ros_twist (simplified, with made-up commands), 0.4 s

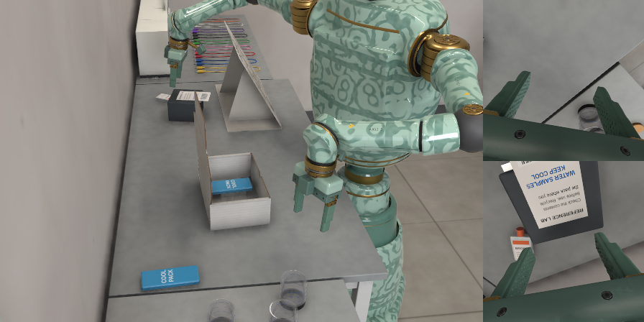R 332 -616 136, 11 -10 -99, 69 73 0, 76. L 476 242 116, 8 -1 -100, 0 100 -1, 80. Base. Camera 1199 938 856, -51 -69 -51, -80 60 1

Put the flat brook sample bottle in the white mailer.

right_twist: {linear: {x: -0.081, y: -0.207, z: -0.094}, angular: {x: -0.03, y: -0.04, z: -0.56}}
right_gripper: {position: 0.076}
left_twist: {linear: {x: 0.000, y: 0.000, z: 0.000}, angular: {x: 0.00, y: 0.00, z: 0.00}}
left_gripper: {position: 0.080}
cmd_vel: {linear: {x: 0.000, y: 0.000}, angular: {z: 0.000}}
